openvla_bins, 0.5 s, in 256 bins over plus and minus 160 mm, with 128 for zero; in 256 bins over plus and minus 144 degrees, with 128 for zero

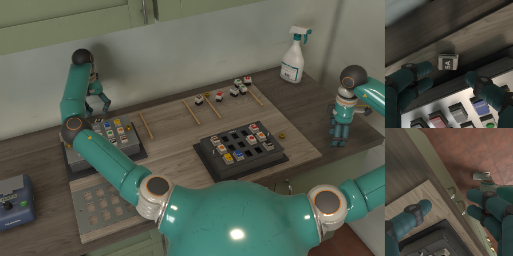R 467 30 1181, 3 75 66, -10 66 -74, 45, tips 0 -31 145, 12 30 146, -12 31 147. L -376 -68 1414, 4 75 66, 99 5 -11, 41, tips 0 30 145, 12 -29 147, -12 -28 147. Base. Camera 1880, -3 -75 -66

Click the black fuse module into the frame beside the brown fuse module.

128 128 128 128 128 128 91 128 128 128 128 128 128 128 128 128 127 132 132 128 128 128 82 128 128 128 128 128 128 128 128 128 128 128 128
